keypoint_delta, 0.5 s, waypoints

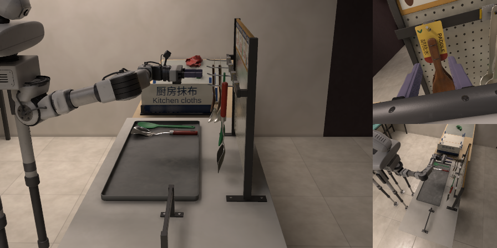R 49 380 1695, 100 1 -5, -5 0 -100, 47. Base. Camera 686, 0 34 94, 100 1 0

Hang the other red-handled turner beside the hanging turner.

R490542543427673503424672494 B500500500
